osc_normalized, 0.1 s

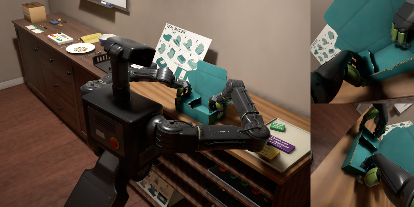R 511 -121 36, 10 -5 -99, 25 97 -2, 23, tips 15 32 123, 21 69 125, 4 71 125, -13 71 122, -28 70 109. L 494 67 68, 19 1 -98, -98 -3 -19, 68, tips 15 -8 125, 21 -85 126, 6 -98 124, -13 -87 121, -28 -88 109. Base. Camera -675 -811 878, 64 59 -50, 67 -74 -1

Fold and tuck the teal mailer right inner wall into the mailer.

[0.001, -0.011, -0.002, 0.025, -0.003, -0.009, 0.47, 0.005, -0.012, -0.003, 0.000, -0.008, 0.005, 0.000, 0.000, 0.000, 0.000, 0.000, 0.000, 0.000, 0.007, 0.000, 0.000, 0.000, 0.000, 0.000, 0.000, 0.000, -0.12, 0.000, 0.000, 0.000, 0.000, 0.000, 0.000, 0.000, 0.000, 0.000, 0.000, 0.000, 0.000, 0.000, 0.000, 0.000, 0.000, 0.000, 0.000]
